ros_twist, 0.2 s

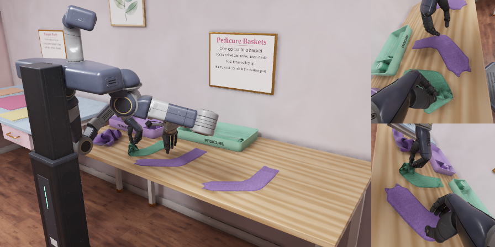R 427 -99 87, 0 1 -100, 71 70 1, 35, tips 15 22 124, 21 72 125, 4 71 125, -12 71 121, -28 74 109. L 424 144 68, -17 15 -97, -61 76 23, 0, tips 9 -43 124, 18 -51 126, 3 -55 127, -13 -47 122, -28 -49 109. Base. Camera -740 -1130 751, 75 58 -32, 61 -79 -2

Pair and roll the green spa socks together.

right_twist: {linear: {x: 0.000, y: 0.000, z: 0.000}, angular: {x: 0.00, y: 0.00, z: 0.00}}
right_gripper: {position: 0.035}
right_thumb: {thumb_x: 0.000, thumb_y: 0.000, thumb_z: 0.000}
right_index: {index_x: 0.000, index_y: 0.000, index_z: 0.000}
right_middle: {middle_x: 0.000, middle_y: 0.000, middle_z: 0.000}
right_ring: {ring_x: 0.000, ring_y: 0.000, ring_z: 0.000}
right_little: {little_x: 0.000, little_y: 0.000, little_z: 0.000}
left_twist: {linear: {x: 0.017, y: -0.021, z: -0.003}, angular: {x: 0.20, y: 0.15, z: 0.03}}
left_gripper: {position: 0.000}
left_thumb: {thumb_x: 0.000, thumb_y: 0.000, thumb_z: 0.000}
left_index: {index_x: 0.000, index_y: 0.000, index_z: 0.000}
left_middle: {middle_x: 0.000, middle_y: 0.000, middle_z: 0.000}
left_ring: {ring_x: 0.000, ring_y: 0.000, ring_z: 0.000}
left_little: {little_x: 0.000, little_y: 0.000, little_z: 0.000}
cmd_vel: {linear: {x: 0.000, y: 0.000}, angular: {z: 0.00}}
